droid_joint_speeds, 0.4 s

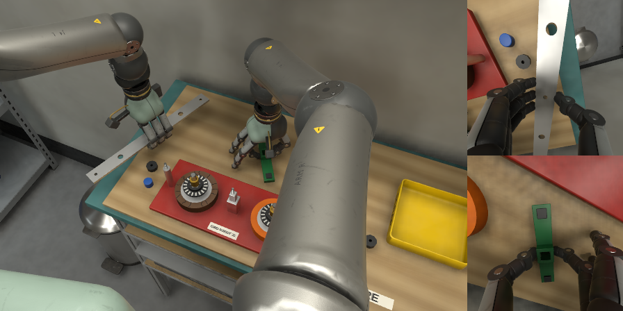R joints 80 14 -113 46 -65 9 22, 656 -189 33, 0 0 -100, -25 97 0, 20, tips 0 -19 144, 23 78 145, 0 18 146, -23 81 144. L joints 85 4 -116 46 -67 14 10, 652 96 72, -1 0 -100, 59 81 0, 26, tips 0 23 144, 23 -21 147, 0 -21 146, -23 -21 146. Torso joints 893. Base. Camera 80 -229 838, 57 12 -82, 16 -99 -4

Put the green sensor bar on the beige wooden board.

[-0.01, -0.01, 0.00, -0.01, 0.01, 0.00, 0.00, 0.96, 0.000, 0.000, 0.000, 0.000, 0.000, 0.000, 0.000, 0.000, 0.000, 0.000, 0.000, 0.000, 0.00, 0.00, 0.00, 0.00, 0.00, 0.00, 0.00, 0.91, 0.000, 0.000, 0.000, 0.000, 0.000, 0.000, 0.000, 0.000, 0.000, 0.000, 0.000, 0.000, 0.000, 0.000, 0.000, 0.000]
